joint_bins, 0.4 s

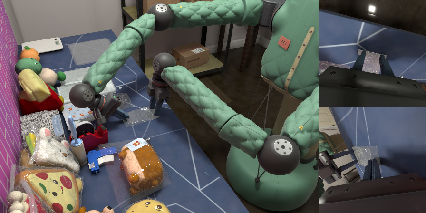R joints 95 15 -116 52 -44 110 -53, 887 -108 767, -71 4 -70, 70 -4 -71, 2. L joints 73 18 -75 100 -117 99 -107, 761 -100 765, 20 -1 -98, 6 100 0, 40. Torso joints 475. Camera 1140 713 1488, -35 -70 -62, -90 45 0

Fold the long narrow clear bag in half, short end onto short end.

129 129 128 131 128 127 130 38 128 128 128 128 128 128 128 93 128
